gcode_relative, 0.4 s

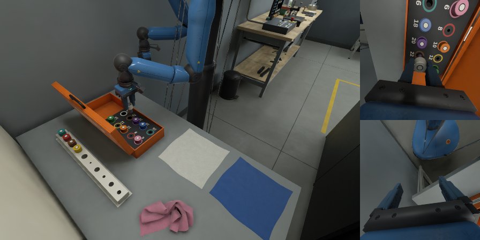R 190 -210 132, 0 0 -100, 0 100 0, 94. L 393 158 153, 3 -7 -100, 90 43 0, 31. Base. Camera 474 870 701, -33 -64 -69, -90 43 4

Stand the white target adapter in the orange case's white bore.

T2 G91 G1 X23.8 Y-54.0 Z-17.8 A0.0 B0.0 C0.0 S0.1
